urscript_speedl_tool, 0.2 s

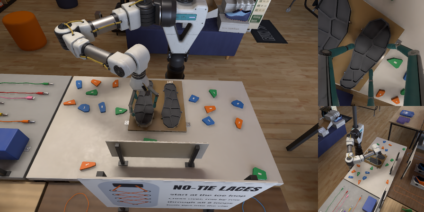R -69 692 559, 0 100 0, -100 0 2, 113, tips 0 -64 199, 54 32 199, -53 30 199. Base. Camera 733, 2 78 63, 100 -3 0

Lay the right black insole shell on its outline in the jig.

speedl(in_tool([0.007, 0.002, -0.001, 0.00, 0.00, -0.09]), a=5)
rq_move(113)
set_thumb([0.000, 0.000, 0.000])
set_index([0.000, 0.000, 0.000])
set_middle([0.000, 0.000, 0.000])
set_base([0.000, 0.000, 0.00])
